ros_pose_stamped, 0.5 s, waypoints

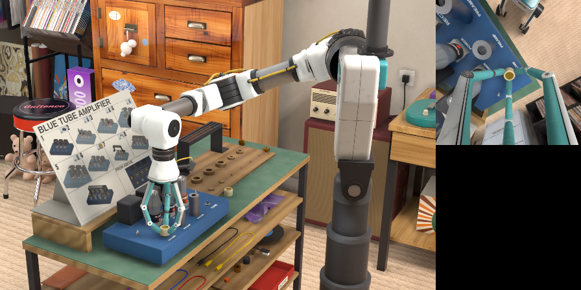R 501 78 80, 0 4 -100, -2 100 4, 21, tips 0 -15 198, 16 11 199, -14 10 199. Base. Camera 149 1747 992, 12 -92 -37, -99 -13 1
pose: {position: {x: 0.5014, y: 0.0783, z: 0.0797}, orientation: {x: -0.012, y: 1.000, z: 0.020, w: 0.000}}
gripper: {position: 0.0215}
thumb: {thumb_x: 0.0000, thumb_y: -0.0153, thumb_z: 0.1982}
index: {index_x: 0.0156, index_y: 0.0111, index_z: 0.1988}
middle: {middle_x: -0.0139, middle_y: 0.0098, middle_z: 0.1986}
base: {forward: 0.0000, left: 0.0000, turn_left: 0.000}

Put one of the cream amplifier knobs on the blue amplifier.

pose: {position: {x: 0.5010, y: 0.0775, z: 0.0616}, orientation: {x: -0.012, y: 1.000, z: 0.020, w: 0.001}}
gripper: {position: 0.0273}
thumb: {thumb_x: 0.0000, thumb_y: 0.0097, thumb_z: 0.1882}
index: {index_x: -0.0241, index_y: -0.0107, index_z: 0.1785}
middle: {middle_x: 0.0230, middle_y: -0.0084, middle_z: 0.1795}
base: {forward: 0.0001, left: 0.0001, turn_left: 0.000}
